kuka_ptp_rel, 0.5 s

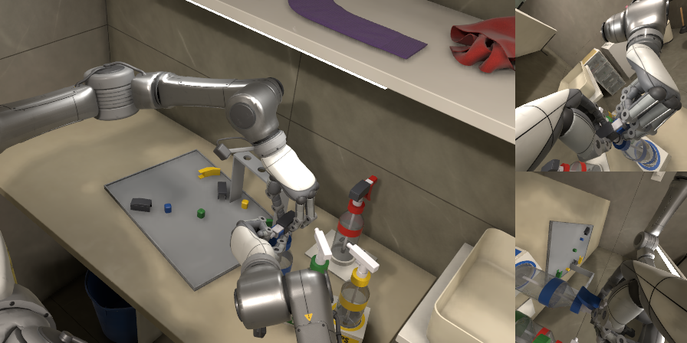R joints 37 68 -35 126 -120 26 120, 579 -130 239, 93 18 -31, -19 98 -1, 8, tips 16 33 134, 17 66 136, 7 48 68, -11 47 60. L joints 81 28 -55 77 -92 65 160, 618 -127 259, 12 -2 -99, -17 98 -4, 17, tips 15 -31 134, 25 -64 135, 8 -64 135, -11 -47 60. Torso joints 714. Base. Camera 29 -606 976, 55 55 -63, 76 -65 10

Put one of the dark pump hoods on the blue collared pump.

R: GRIP(12.8)
R: SET_thumb({thumb_x -0.3, thumb_y -12.7, thumb_z 2.3})
R: SET_index({index_x -1.3, index_y 12.9, index_z 2.5})
L: GRIP(2.0)
L: SET_middle({middle_x -0.2, middle_y 1.2, middle_z -0.8})
